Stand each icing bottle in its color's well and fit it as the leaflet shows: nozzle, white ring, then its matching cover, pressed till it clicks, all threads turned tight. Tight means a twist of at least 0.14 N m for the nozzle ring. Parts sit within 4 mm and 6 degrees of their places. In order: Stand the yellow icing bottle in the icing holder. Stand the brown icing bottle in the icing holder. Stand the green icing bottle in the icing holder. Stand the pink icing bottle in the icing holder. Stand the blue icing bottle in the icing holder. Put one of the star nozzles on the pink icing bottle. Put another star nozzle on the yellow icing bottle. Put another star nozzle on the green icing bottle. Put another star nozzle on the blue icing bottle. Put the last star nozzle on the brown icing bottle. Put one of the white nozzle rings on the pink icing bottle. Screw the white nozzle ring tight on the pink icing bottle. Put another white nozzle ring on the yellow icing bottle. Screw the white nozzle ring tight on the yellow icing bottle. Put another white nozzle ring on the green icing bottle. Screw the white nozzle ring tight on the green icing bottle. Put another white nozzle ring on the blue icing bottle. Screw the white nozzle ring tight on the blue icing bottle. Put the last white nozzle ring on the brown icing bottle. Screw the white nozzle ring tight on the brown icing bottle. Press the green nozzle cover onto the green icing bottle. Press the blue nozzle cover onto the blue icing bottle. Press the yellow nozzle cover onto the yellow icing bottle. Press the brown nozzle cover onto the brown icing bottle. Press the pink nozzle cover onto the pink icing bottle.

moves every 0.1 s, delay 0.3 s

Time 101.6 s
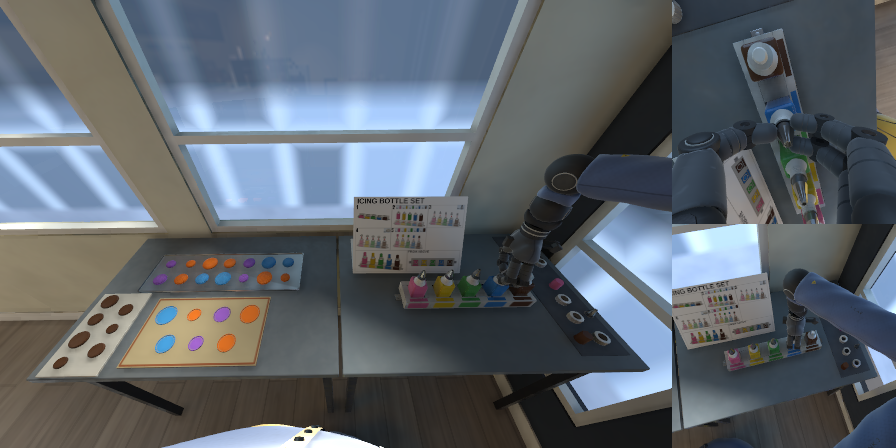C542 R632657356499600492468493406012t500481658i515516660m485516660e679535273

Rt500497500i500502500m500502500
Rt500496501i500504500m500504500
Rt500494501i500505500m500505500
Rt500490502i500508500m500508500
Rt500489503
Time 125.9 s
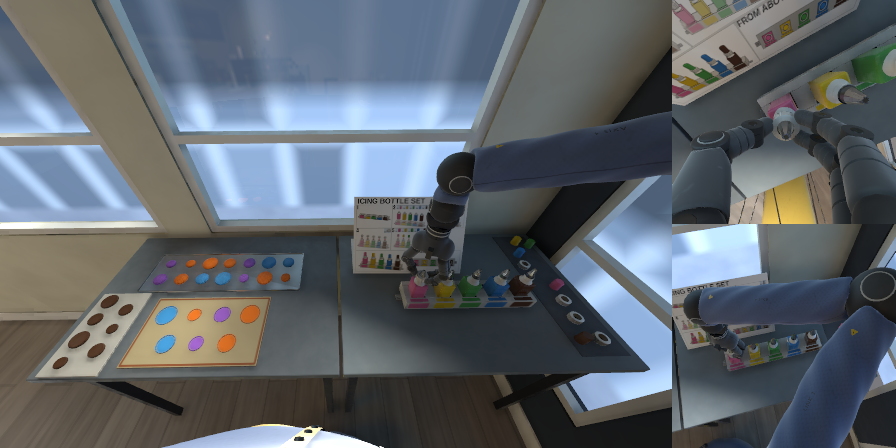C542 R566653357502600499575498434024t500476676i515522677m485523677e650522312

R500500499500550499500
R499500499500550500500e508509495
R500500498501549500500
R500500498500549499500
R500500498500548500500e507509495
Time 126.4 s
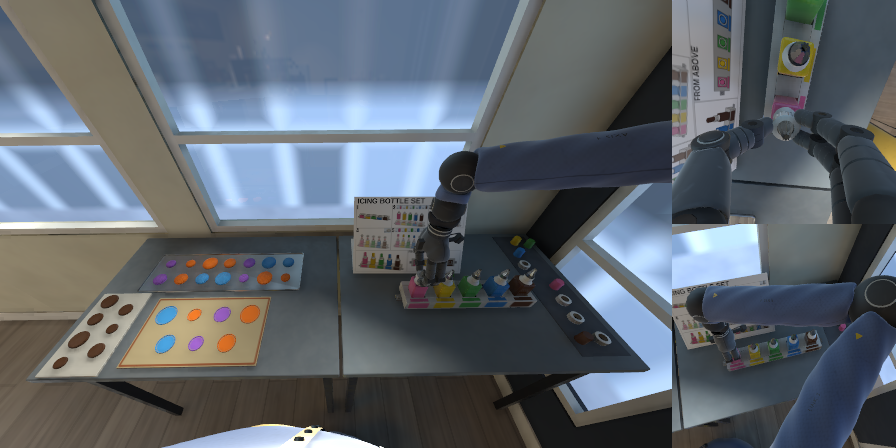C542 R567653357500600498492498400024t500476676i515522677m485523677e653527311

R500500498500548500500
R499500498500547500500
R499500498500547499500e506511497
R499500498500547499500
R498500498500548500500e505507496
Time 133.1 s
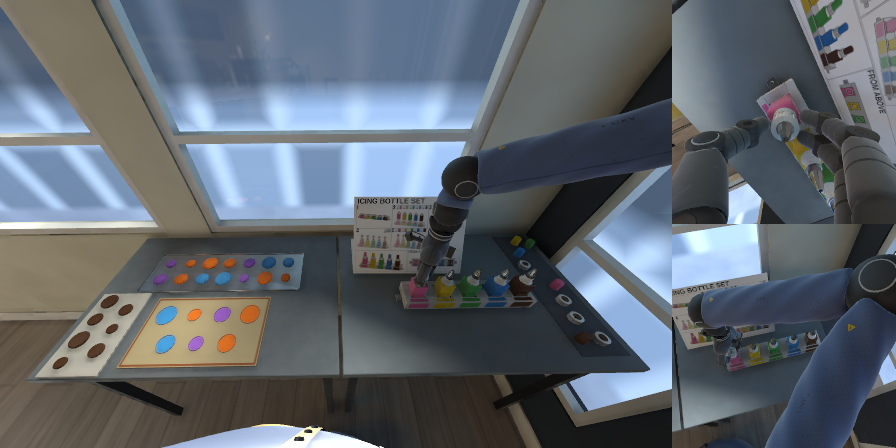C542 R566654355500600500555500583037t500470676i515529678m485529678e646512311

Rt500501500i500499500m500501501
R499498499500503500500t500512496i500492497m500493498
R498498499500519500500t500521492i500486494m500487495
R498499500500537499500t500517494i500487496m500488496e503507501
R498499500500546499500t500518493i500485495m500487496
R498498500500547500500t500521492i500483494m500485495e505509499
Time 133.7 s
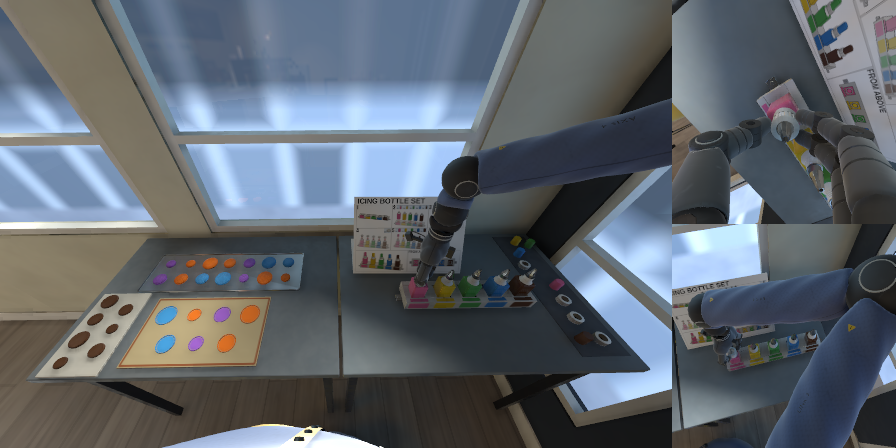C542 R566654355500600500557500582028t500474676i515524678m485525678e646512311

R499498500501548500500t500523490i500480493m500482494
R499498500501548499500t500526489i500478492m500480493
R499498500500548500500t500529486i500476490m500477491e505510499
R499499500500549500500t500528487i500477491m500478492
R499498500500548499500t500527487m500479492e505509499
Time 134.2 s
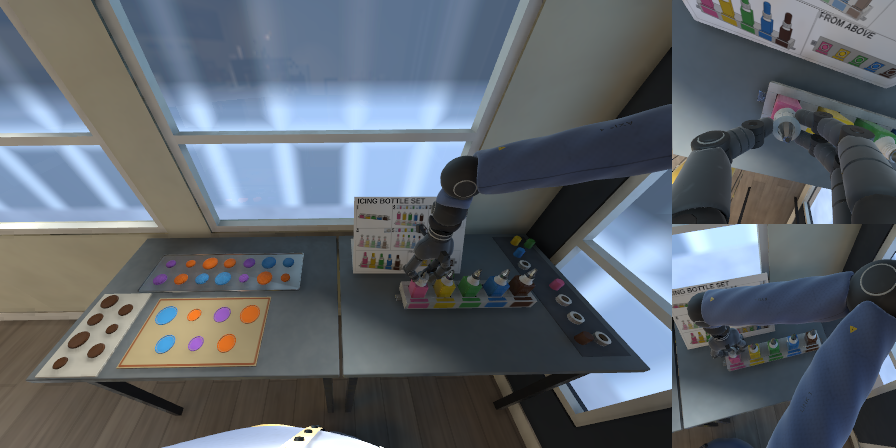C542 R566654356500600500600500505024t500477676i515523678m485524677e648517311

R499498500500548499500t500526488i500478491
R499498500501548500500e505509498
R499499499501548500500
R499499499500549499500e505508499
R499498499500549499500
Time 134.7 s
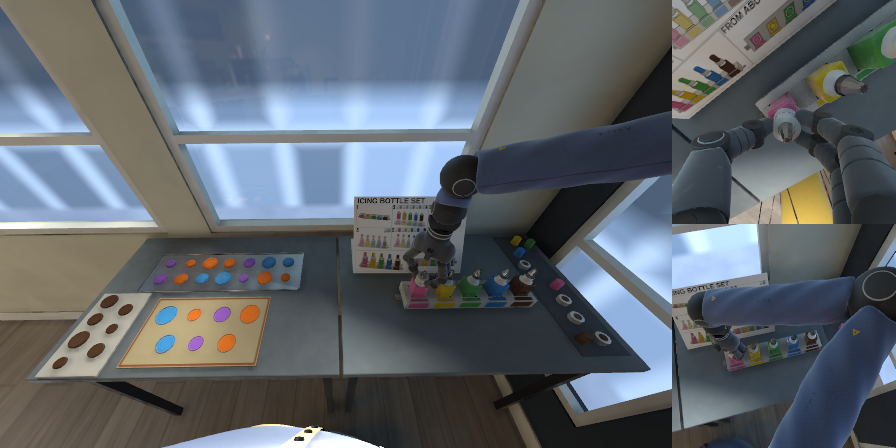C542 R566654356500600500565500424023t500477675i515523677m485524677e651521311

R499499499500548500500e504508498
R500499499500548500500
R500498499500548499500
R499498499500547499500e504509499
R498499499501547500500
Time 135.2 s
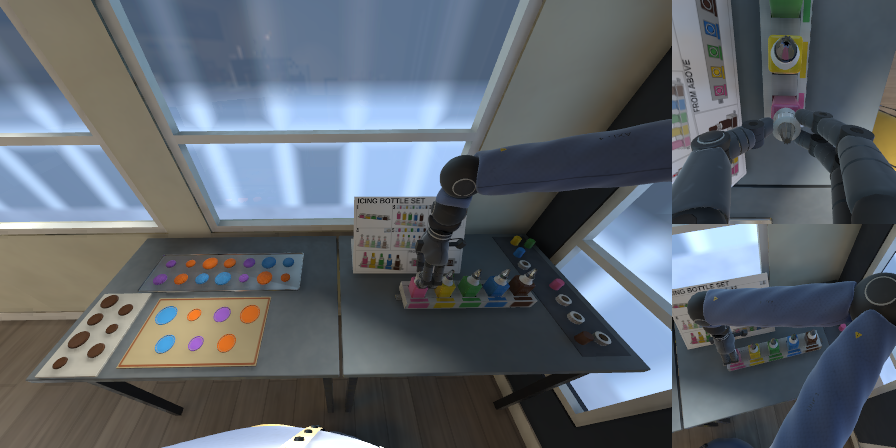C542 R566655356500600500478500402023t500477675i515523677m485524677e653525310

R499499498501547500500e505508497
R499498498500546500500
R499499499500546500500
R499499499500546500500e502509499
R498498499500546500500
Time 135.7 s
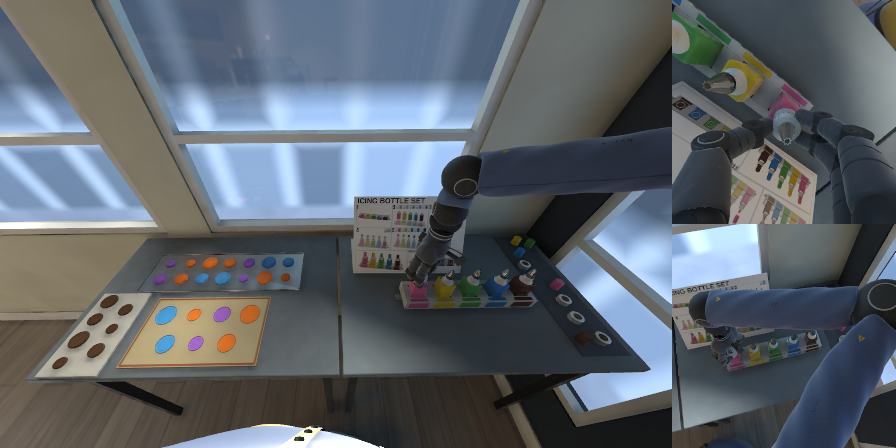C542 R566655356500600500414500449023t500477675i515523677m485524677e654528310

R498498499500546500500e502508499
R498499499500547500500
R498499499500546500500e503506498
R498498498500546499500
R498498499500546499500
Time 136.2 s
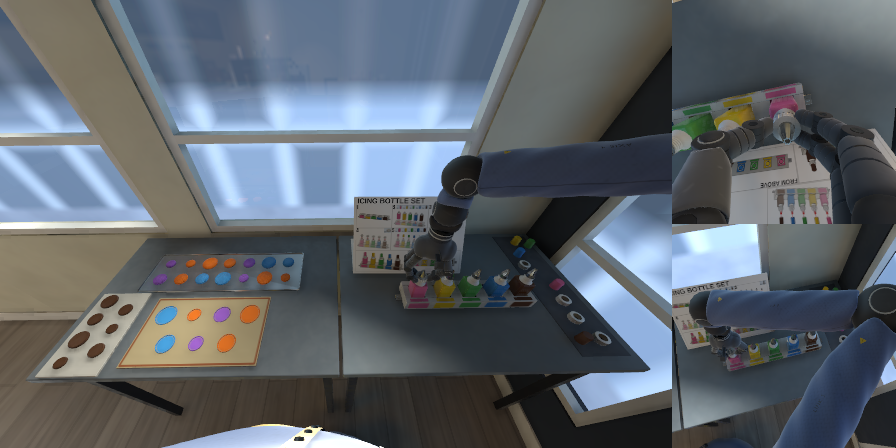C542 R566655355500600500406500534023t500477675i515523677m485524677e655532310

R498499499501547500500e503508498
R498499499501547500500
R498498499500541500500
R498498499500524500500
R499499499500508500500
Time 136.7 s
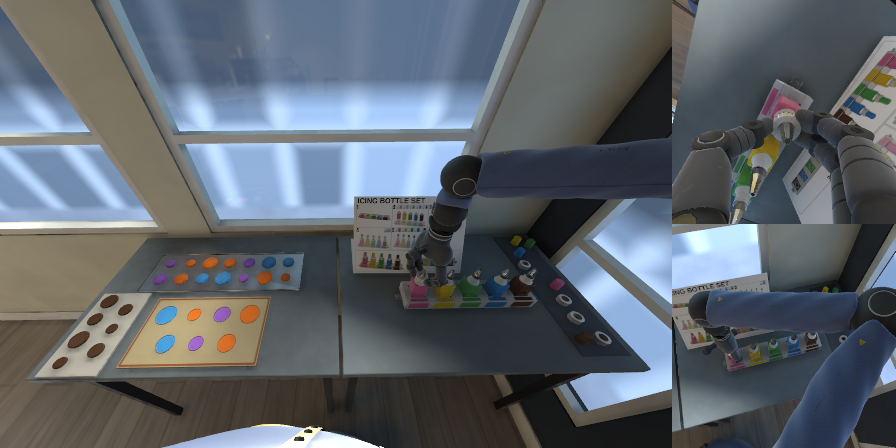C542 R566655355500600500476500597023t500477675i515523677m485524677e656536310

Rt500523490i500480492m500481493
R499498499500500500500t500518493i500484494m500486495
Rt500512496i500489497m500490497e500498499
R499499499t500504499i500497499m500497499e498495500
Rt500499500i500501500m500501500e497491500
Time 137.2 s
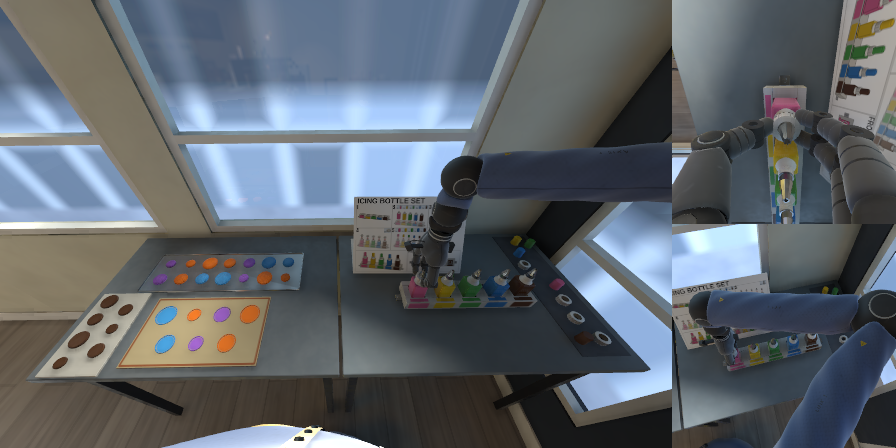C542 R566655355500600500506500600023t500477675i515523677m485524677e657537310

Rt500499500i500502500m500502500e498490499
Rt500498499i500503500m500503500
R499498500t500498500i500503500m500503500e501496498
R499498500500496500500
R499498499500479500500t500499500
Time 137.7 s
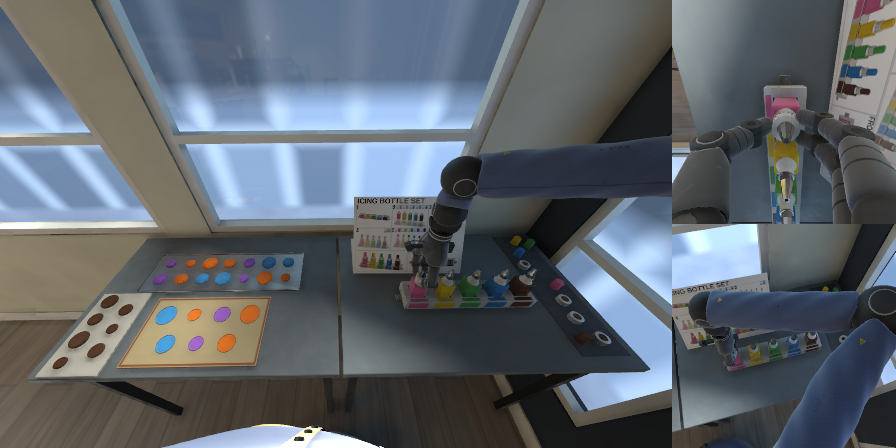C542 R566655355500600500506500600028t500474676i515525678m485525677e655533310

R499499499500462500500e500496499
R500499500500454500500
R500498500500454500500m500499500
R500499499500454500500e499496499
R500499499500454500500
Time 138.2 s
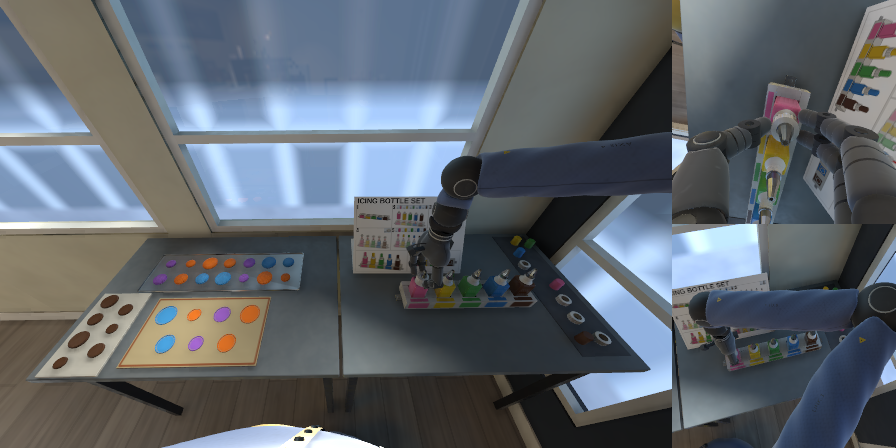C542 R566655355500600500476500597033t500472676i515528678m485528677e654530310

R499498500500454500500e497493500
R499498500500454500500
R499498500499454500500e498494500
R499499500499454500500
R498499501500454500500
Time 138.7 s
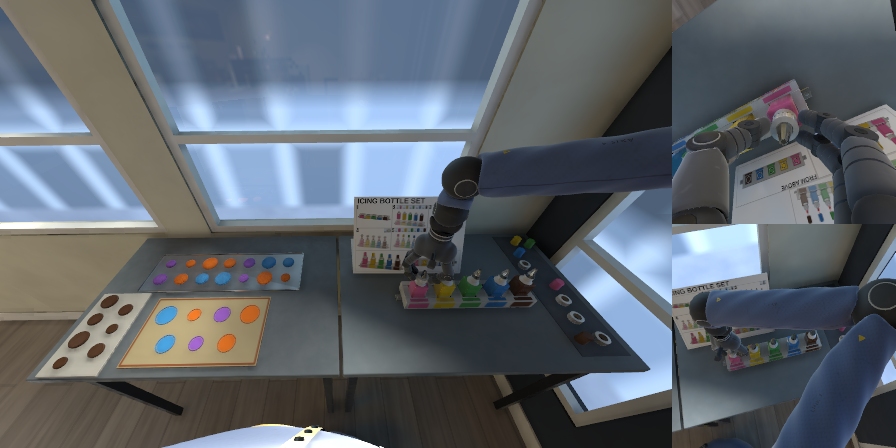C542 R567655355500600500409500542033t500472676i515528678m485527677e653527310

R498499500500455500500e503503499
R499498500500455500500t500501499
R499499500500453500500
R498499500500452500500e498494500
R498498500500452500500t500501500
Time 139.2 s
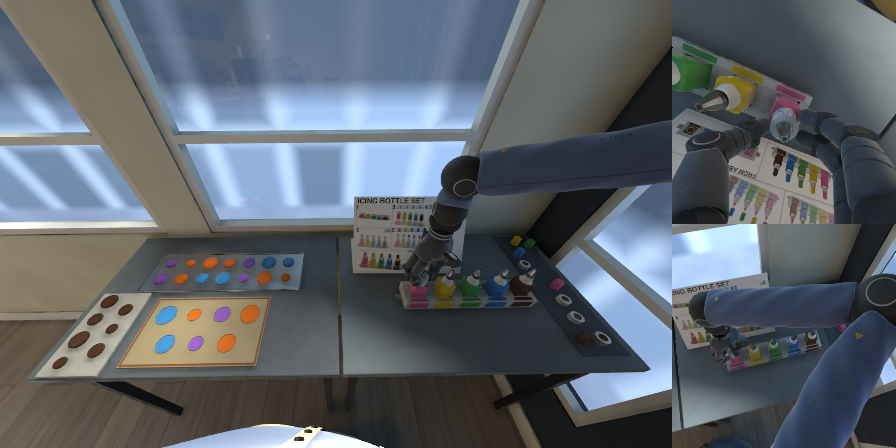C542 R567655356500600500413500450033t500472676i515528678m485527677e652525310

R498498499500452500500e497493500
R498499499499452500500
R498499499499452500500e499494500
R498498499500452501500
R498498499500452501500e498493499
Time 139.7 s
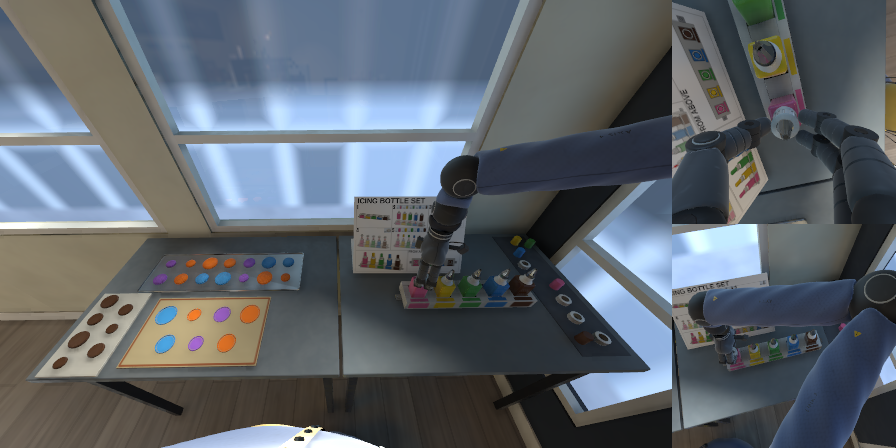C542 R566655356500600500478500402032t500473675i515528678m485527677e651521311

R498499499500452500500t500498501i500501500m500501500
R498499499500452500500
R498499499500452500500e498493499
R499498499500452500500t500499500
R499498498500452500500t500499500i500501500m500501500e497493499
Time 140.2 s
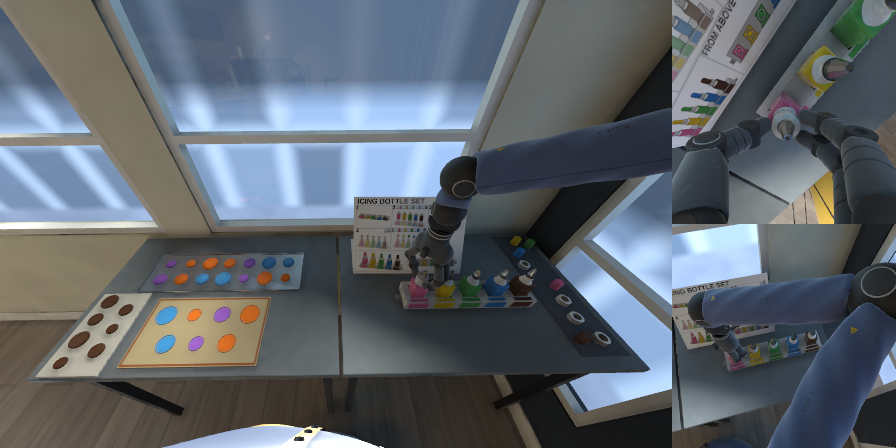C542 R566655356500600500571500430033t500472676i515528678m485527677e648517312

R499499498499452500500t500498500
R499499498499452500500m500501501e497493500
R499498498500452501500
R499498498500452501500e498492498
R500499499500452500500
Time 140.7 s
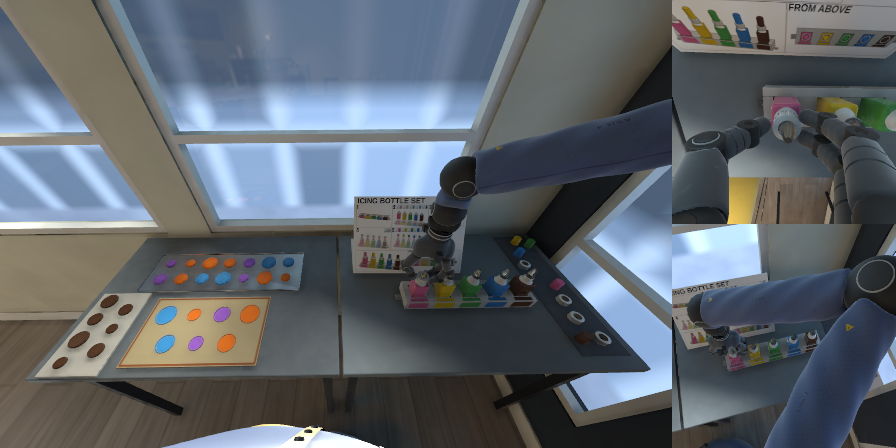C542 R566655356500600500599500514036t500470676i515529678m485529677e645511312

R499499499500460500500
R499499499500479500500
R499498499500494500500
hold
hold
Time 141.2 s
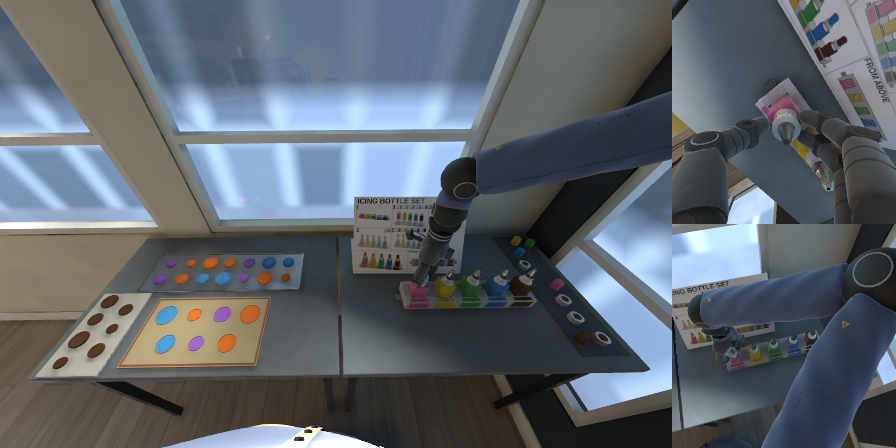C542 R566655355500600500557500582037t500469676i515529678m485529678e644508312

R499499500t500504501i500495500m500494500
R500500500
Rt500504500i500495500m500494500
R500498499t500501500i500499500m500499500
Rt500509497i500494498m500493498
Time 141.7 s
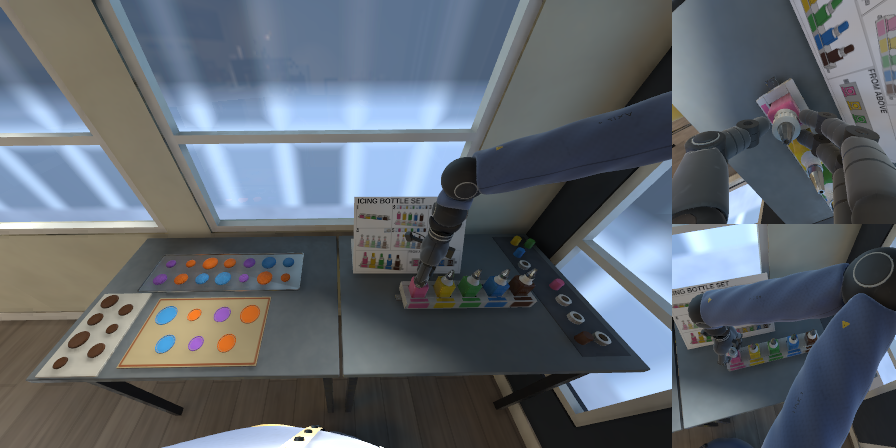C542 R566655355500600500556500583033t500471677i515527678m485527678e644508312

R498498499500503500500t500517494i500488496m500487495
R498499499500520499500t500515494i500489496e501504501
R498498500500539499500t500516494i500488496m500487495
R498498500500547500500t500517493i500487496m500486495e506509499
R499499500501548500500t500520492i500485495m500483494
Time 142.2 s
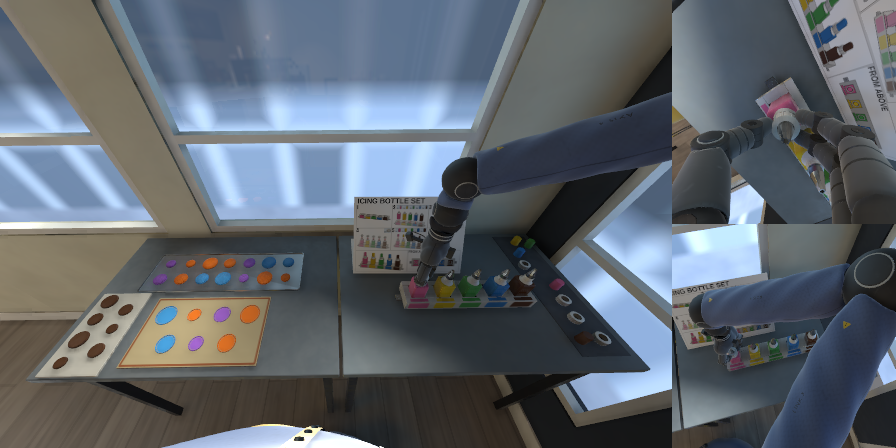C542 R566655355500600500566500575025t500476676i515523677m485523678e644508312

R499498501501548499500t500523490i500482494m500481493
R499498500500548499500t500525489i500481493m500480492e507510499
R498498500500548500500t500524489
R498498500501548500500t500525489i500480493m500478492e506509498
R499499500501548499500
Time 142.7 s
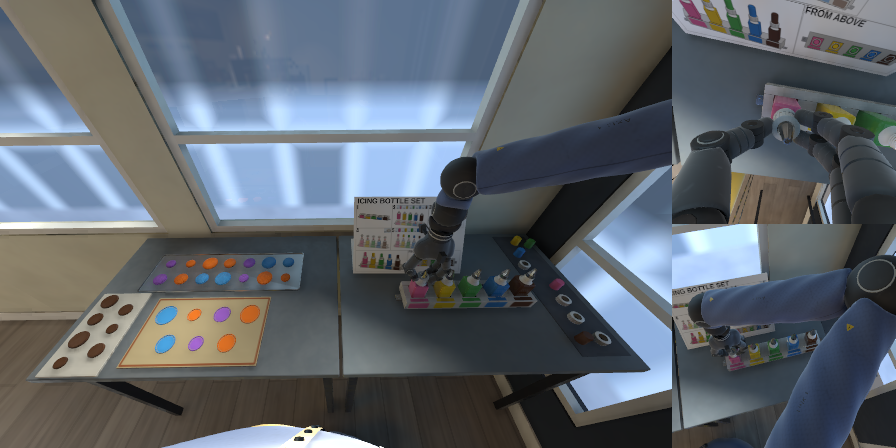C542 R566655356500600500600500503024t500476676i515523677m485523678e646512312

R499498500500548499500
R499498500500549500500e506510498
R500499500501549500500
R500498500501548499500e506509498
R499498500500548499500
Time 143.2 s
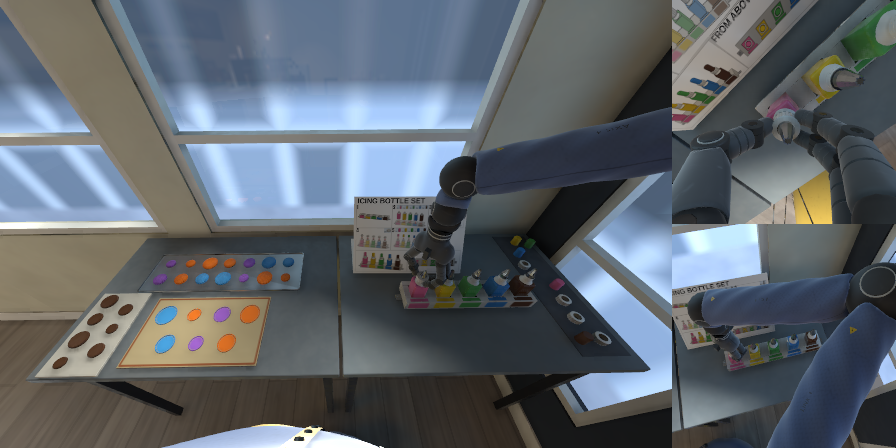C542 R566655356500600499563499422023t500476675i515523677m485522678e648517312

R499498499500548500500e505509498
R500499499501548500500
R500498499501548499500t500524490i500481493m500480492e506509498
R500498499500548499500
R499498499501548500500e503507498
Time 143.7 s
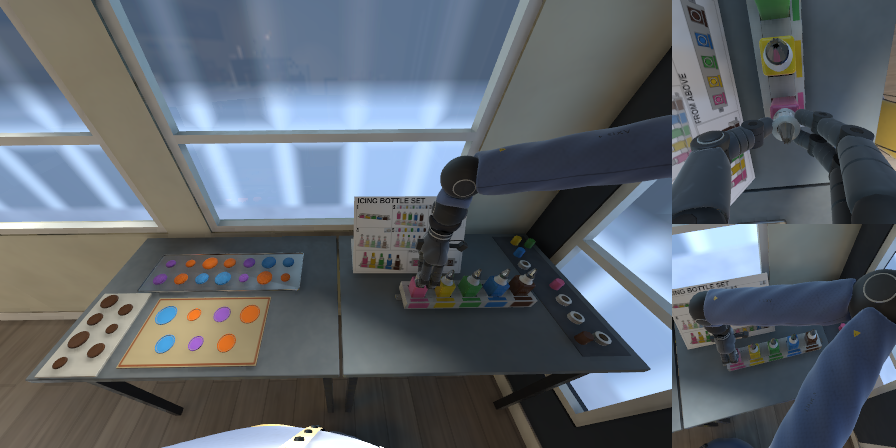C542 R567655356500600500467500406023t500476675i515523677m485522678e651522310

R499499499501547499500
R499498499500547499500
R499498499500547500500e504509498
R499498498501546500500
R499498498501546499500
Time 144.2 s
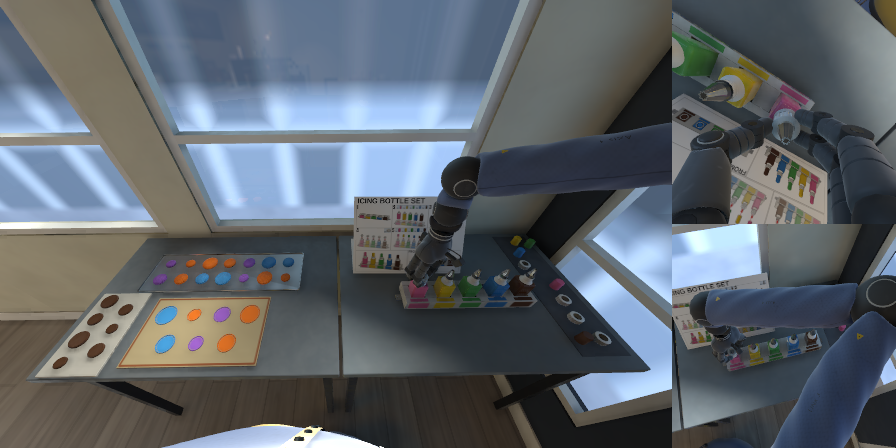C542 R567655356500600500409500460023t500476676i515523677m485522678e653525310

R499499498500546499500e504508499
R498498499500546499500
R498498499500546499500e502507500
R499499498500546500500
R499498498501546500500e504508497
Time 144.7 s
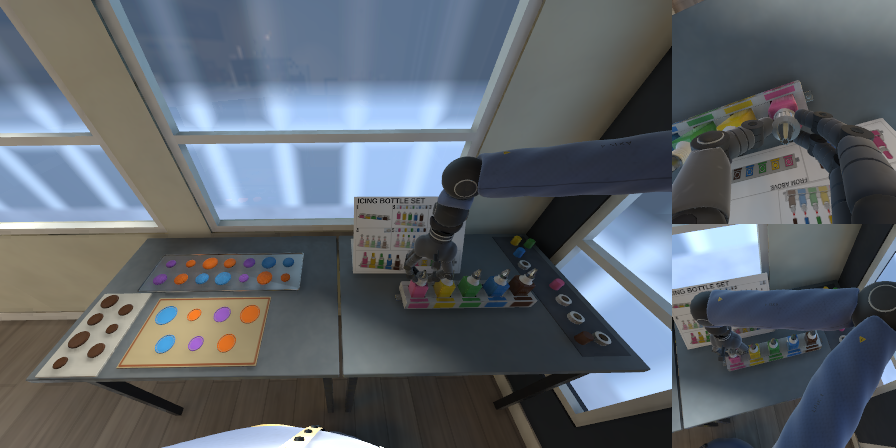C542 R567656356500600500411500545023t500476676i515523677m485522678e654530310

R498498499501546499500
R497498499500546499500e501507501
R498499499500539500500
R498498499500521500500
R499498499
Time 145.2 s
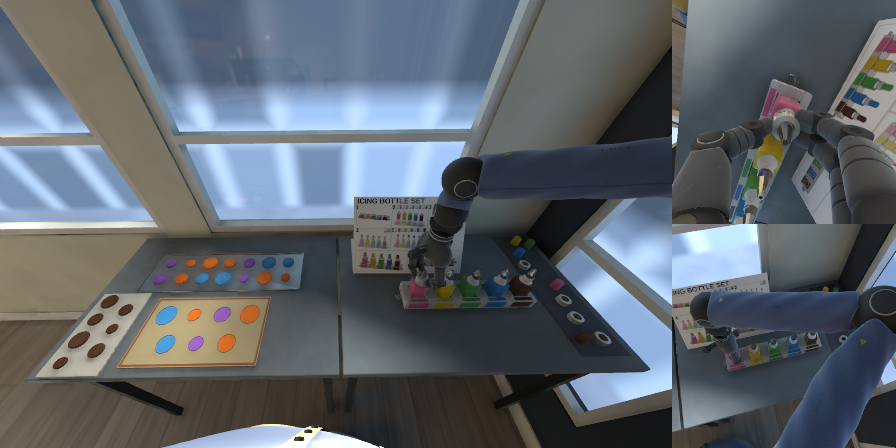C542 R567656355500600500478500598023t500476676i515523677m485522678e656534310

hold
hold
Rt500518493i500485495m500485495
R499499499t500506498i500495498m500495498e500497499
Rt500499500i500501500m500501500e499493499
R498498499t500498500i500502500m500502500
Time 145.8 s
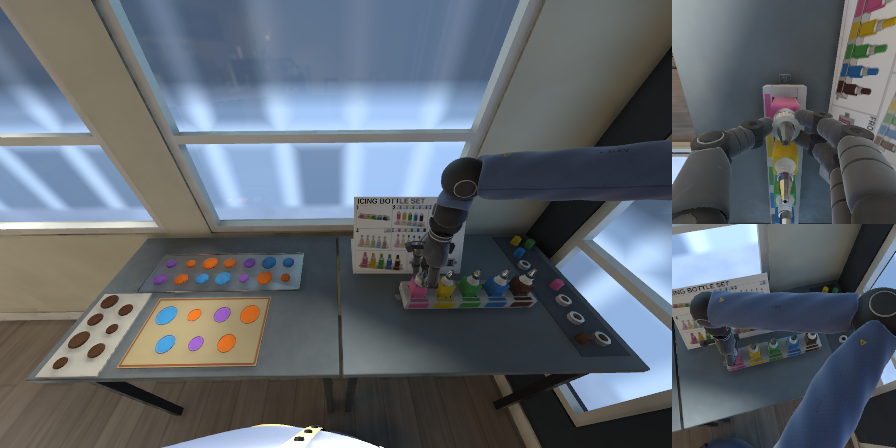C542 R567656355500600500505500600023t500476676i515523677m485522678e656535309

R498498499500501500500t500497500i500503500m500503500e500496499
R499498500500498500500i500503500m500503500e498493500
R500498500500482500500t500498500i500503500m500503500e496488500
R500498500500465500500m500503500
R500499499500457500500e500494498
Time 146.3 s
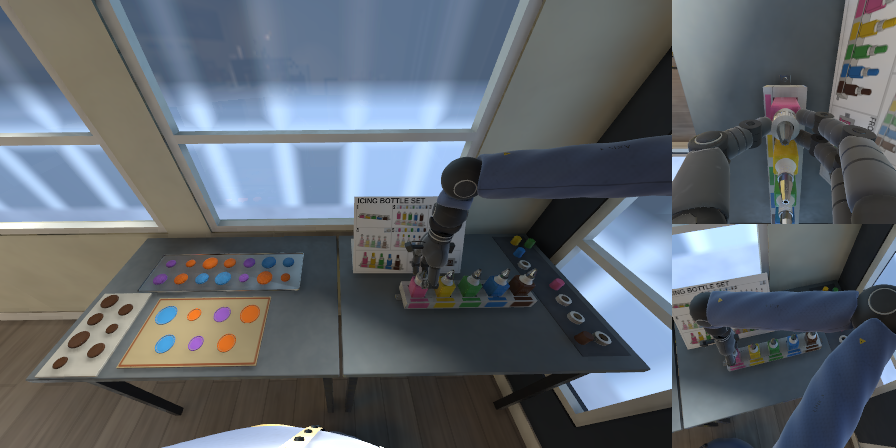C542 R566656355500600500505500600030t500472676i515525677m485525678e655531310

R500499499500454500500
R500498500500453500500t500499500i500501500e497494500
R499499500499454500500
R499498500499455500500t500499500m500501500
R499499500500455500500i500501500e504504498
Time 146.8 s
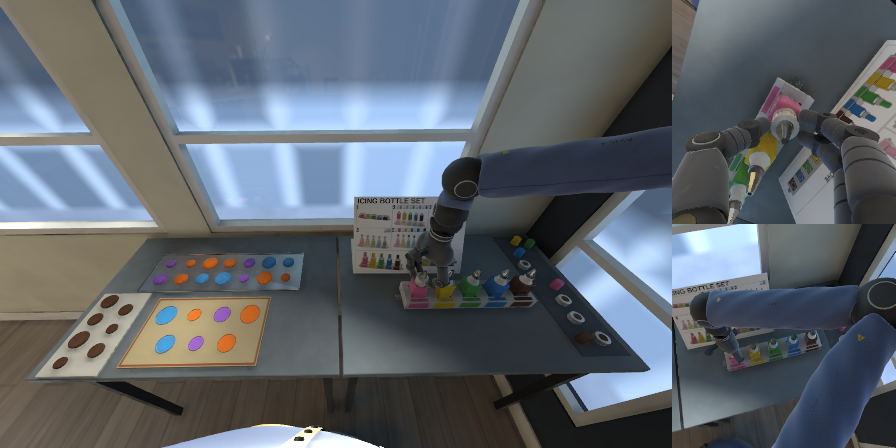C542 R567656355500600500439500579035t500471676i515528678m485529678e653526310

R499499500500453500500t500499500
R499499499500453500500e499497500
R498498500500453500500
R498498500500453500500e497493500
R498499500500453500500
